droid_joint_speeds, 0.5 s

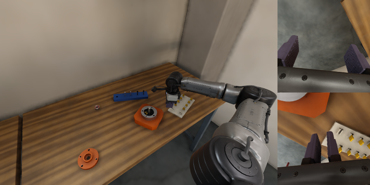R joints 103 127 -108 110 -100 85 -26, 150 -666 955, 0 0 -100, 19 -98 0, 16. L joints 101 27 -86 97 101 -98 71, 517 82 1158, 0 0 -100, 0 -100 0, 94. Torso joints 358. Base. Head -75 40. Camera 182 -82 1516, 20 -74 -65, -97 -26 0

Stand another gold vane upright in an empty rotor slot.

[0.06, 0.21, -0.05, -0.33, -0.05, -0.07, 0.46, 0.83, 0.00, 0.00, 0.00, 0.00, 0.00, 0.00, 0.00, 0.00, 0.003, 0.000, 0.000, 0.000, 0.00, 0.00]
